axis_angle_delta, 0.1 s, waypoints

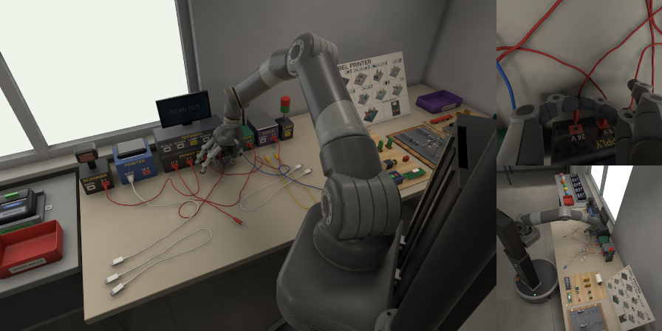R 597 -383 24, 16 20 -97, 60 76 26, 0, tips 0 -12 158, 30 94 176, 0 7 160, -30 95 176. Base. Camera 54 460 816, 35 -69 -63, -90 -44 -2

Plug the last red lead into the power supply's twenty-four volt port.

position: 0.3 -0.2 0.4; rotation: 0.35 -0.32 -0.88 0.4; gripper: 0.0; thumb: 0.0 0.5 -0.3; index: 0.0 0.1 0.0; middle: 0.0 -0.8 -0.5; ring: 0.0 0.0 0.0
base: 0.0 0.0 0.0
